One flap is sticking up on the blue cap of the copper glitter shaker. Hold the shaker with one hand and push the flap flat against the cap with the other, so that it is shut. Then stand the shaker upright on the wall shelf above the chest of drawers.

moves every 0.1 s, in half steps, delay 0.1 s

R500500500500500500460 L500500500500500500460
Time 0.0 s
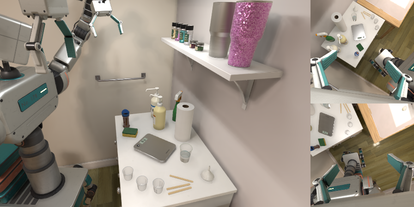C527 R439533368500600500497500400144e370513350 L439532516527591468418505444144e380536574

R503506503498496499460 L505510487496504499460
R509516510496490500460 L514526465491510496460
R518528520491482501460 L528546438485516494465
R526538527489476500460 L539562414479524492500
R528544532487472499460 L545574399476528491500
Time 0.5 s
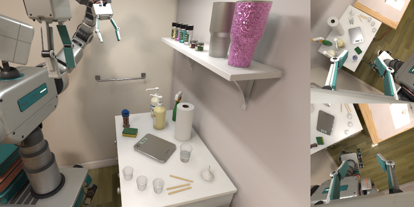C527 R441535370500600497504497400087e372514350 L442537509527588462414504449090e384540575

R528546532487470499460 L543578392473530487500
R528548532487470499460 L540578389471530487500
R528548534488470498462 L538580390470530489500
R529548537488470498500 L535582391468528488500
R527548536488468498500 L532584390466528487500
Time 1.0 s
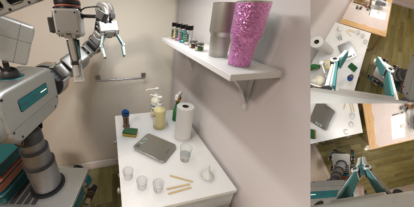C527 R447546377502599487526487404000e378516350 L451554486523577441405504468090e398557577

R526548538488468498500 L525584390465526486500
R525546542489468496500 L522586393465526486500
R524546544491468496500e516510502 L519590394465524486500e537600497
R522544543491468496500e525512503 L517592395463524486500e534604494
R521544545491468496500e526514504 L510594395461522485500
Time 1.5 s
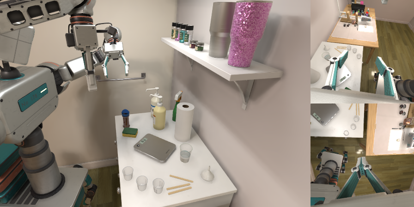C527 R453556386508598480547478415000e383518350 L456573463517558420401507484090e408577577

R521544547491468495500e526516504 L507596398459520484500
R520546548493468495500 L501600402456518485500
R517544550493468495500 L497602407454516485500
R515544551493468495500 L488608414454514487500
R515542551494468493500 L482610424454508487500
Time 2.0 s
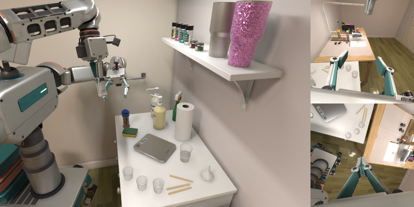C527 R457566396516596476565472430000e389521352 L456594441509529405401515496090e414603573

R514542553496468494500 L473616442453502488500
R512540554496468494500 L464616465455494489500
R510538553497468497500 L459614491459486491500e409658497
R506534552497470497500 L456604513466480493500
R505534547497474497500 L458596531472476496500
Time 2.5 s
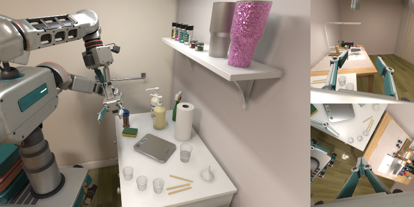C527 R460574407525594477579466448000e394524354 L450618432511496401403520488090e405638569

R504532546498474495500 L459588546477474498500
R504532546498474495500 L457584561479472498500e338606504
R502532550500472496500 L458580572483470500500e325590503
R502532550500472496500 L459576579486468503500
R499532553500472496500 L461570586488468504500
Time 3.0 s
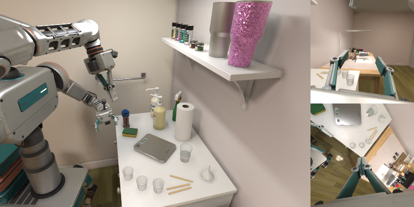C527 R461581418532593481586463466000e398527357 L441636444531480407408518465090e374662571

R498532555500470496500 L460566594489466506500
R494532560500470494500 L458564604491462507500
R492532561500468494500 L456562614494460510500
R491534563500468494500 L457558618496456511500
R488532566502466494500 L462554622497456514500
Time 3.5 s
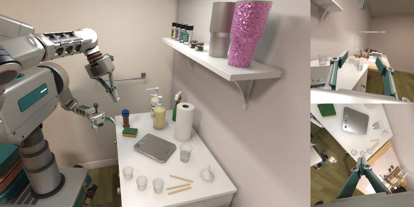C527 R460588430539591489590459486000e402530359 L432650466556478420420511441090e331671567

R487532568502466494500 L468550623499454515500
R485530567504466495500 L477544620501454515500
R486532565504468495500 L485540616502454516500
R488532566504468495500 L496538610502454516500
R490534565504468495500 L504536607502454516500
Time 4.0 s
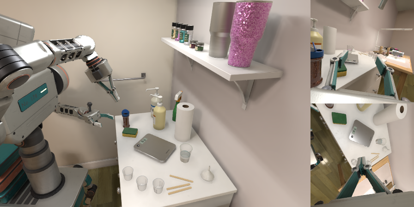C527 R457595444544590501589456507000e406534362 L427660492581486443443505418090e296663555

R494536566504466495500 L516534603502452516500
R497536563504466495500 L527530598502454518500
R501536558504468495500 L535528588502456518500
R503534553504472495500 L537526576500462517500
R504528545506478496500 L535522560499470515500
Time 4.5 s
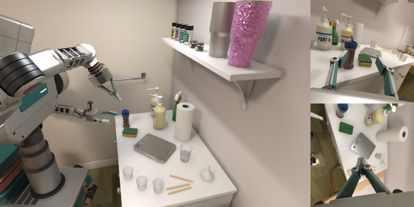C527 R457603458546588513583452528000e411539366 L431667513596499472472502404090e286659548

R507522533503482497500 L528516545499476513500
L518510526e518504520
R503506508 Le509504505
L503500503
hold
